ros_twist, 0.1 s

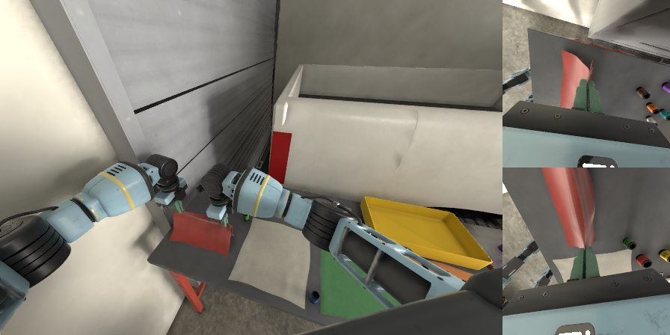R 503 12 116, 0 0 -100, 90 -45 0, 2. L 594 182 117, 0 0 -100, 89 -45 0, 2. Base. Head -11 37. Camera 123 -16 639, 79 -15 -60, -19 -98 0

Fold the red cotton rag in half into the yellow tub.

right_twist: {linear: {x: 0.006, y: 0.001, z: 0.120}, angular: {x: 0.00, y: 0.00, z: 0.00}}
right_gripper: {position: 0.001}
left_twist: {linear: {x: 0.006, y: -0.002, z: 0.126}, angular: {x: 0.00, y: 0.00, z: 0.00}}
left_gripper: {position: 0.000}
cmd_vel: {linear: {x: 0.000, y: 0.000}, angular: {z: 0.00}}
head: {pan: 0.00, tilt: 0.00}
